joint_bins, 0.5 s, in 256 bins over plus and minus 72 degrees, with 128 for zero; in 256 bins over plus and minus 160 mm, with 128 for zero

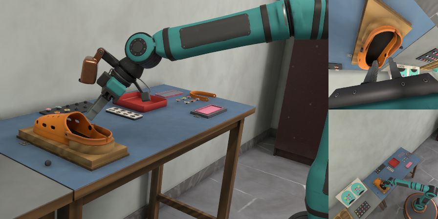R joints -32 -6 115 20 39 -32, 578 373 119, 35 46 -81, -79 61 0, 30. Base. Camera -260 946 442, 67 -69 -28, -69 -72 9

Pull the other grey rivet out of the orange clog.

153 137 124 166 164 43 69 128 128 128
